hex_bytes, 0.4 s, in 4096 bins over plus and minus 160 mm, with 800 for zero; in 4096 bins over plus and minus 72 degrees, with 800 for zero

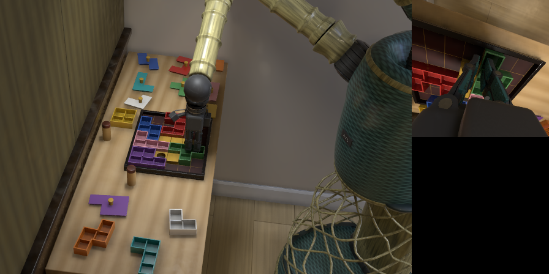R 47 1252 1411, 0 100 1, -10 1 -100, 15. Camera 1291, 5 65 76, 100 -7 0

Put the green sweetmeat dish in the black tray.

80280672C800800800DDB
